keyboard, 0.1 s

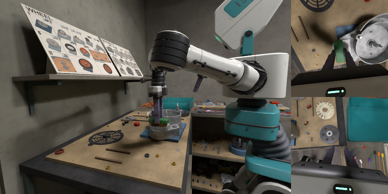R 415 88 1145, -31 93 21, 54 -1 84, 40. L 58 188 654, 0 100 0, 41 0 91, 35. Base. Camera 1153, 0 11 99, 100 3 0

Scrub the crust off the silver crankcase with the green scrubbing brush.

L> a5 w3 x35
